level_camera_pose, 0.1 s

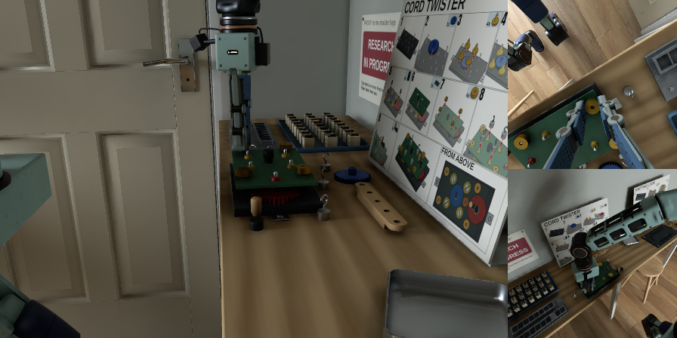R -26 193 802, 0 100 0, 20 0 98, 22. Base. Camera 261, -1 30 95, 100 2 0
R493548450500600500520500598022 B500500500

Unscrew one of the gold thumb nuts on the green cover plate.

R493548450499600500498500600013
